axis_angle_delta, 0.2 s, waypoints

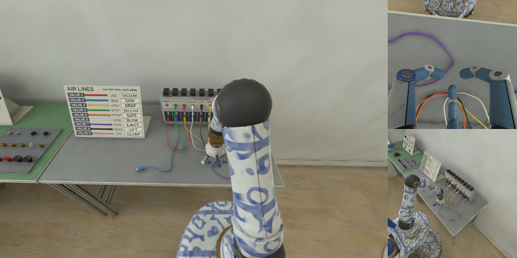R 431 54 897, 0 0 -100, 44 90 0, 32, tips 0 -24 133, 21 12 133, -21 12 133. Base. Head 0 48. Camera 19 151 1593, 67 0 -74, 0 -100 0

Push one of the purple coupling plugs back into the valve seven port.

position: 0.0 -0.9 2.5; rotation: -0.49 0.41 -0.77 0.4; gripper: 3.2; thumb: 0.0 -0.1 0.0; index: 0.0 0.0 0.0; middle: 0.0 0.0 0.0
base: 0.0 0.0 0.0
head: -0.5 0.0
